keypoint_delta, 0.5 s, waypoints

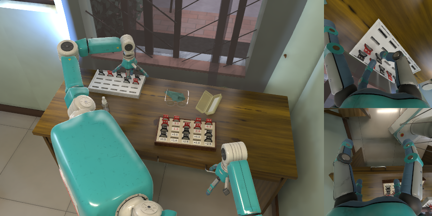R 239 1016 519, 0 100 0, -53 0 85, 126, tips 0 -73 123, 72 0 123, 0 72 123, -72 0 123. L -172 1078 1204, 0 100 0, -19 0 -98, 17, tips 0 15 123, 96 0 109, 0 -15 123, -96 0 108. Base. Camera 1197, 0 75 67, 100 0 0

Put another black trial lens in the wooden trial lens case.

R500500500i500500500 L464510530499500496501500505t500500500i500500500m500500500r501500500 B500500500
